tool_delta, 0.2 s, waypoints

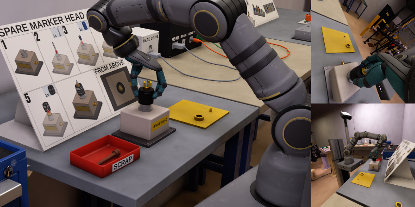R 0 426 1191, 0 100 0, 100 0 0, 31, tips 12 15 105, 20 60 105, 5 59 105. Base. Camera 536, 2 36 93, 100 -5 0

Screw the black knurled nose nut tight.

R500500501500500477501t500498500i501501500m500501500 B500500500
